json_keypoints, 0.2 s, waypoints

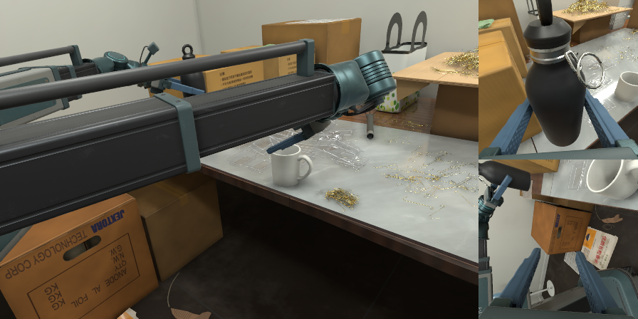R 575 351 199, -64 55 -54, 45 -30 -84, 56. L 412 703 229, 88 25 -41, 27 -96 -1, 70. Camera 515 -265 441, 0 90 -43, 100 -5 -9
{"right": {"points": [651.4, 284.7, 263.2, 557.7, 362.4, 230.7, 592.2, 339.7, 166.5]}, "left": {"points": [306.4, 672.3, 278.3, 424.0, 659.4, 228.7, 399.2, 746.4, 229.8]}}

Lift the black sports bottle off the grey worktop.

{"right": {"points": [650.3, 284.8, 290.3, 556.8, 362.3, 256.9, 591.7, 339.2, 193.0]}, "left": {"points": [307.5, 671.8, 303.0, 422.2, 665.0, 251.3, 401.2, 739.1, 252.2]}}
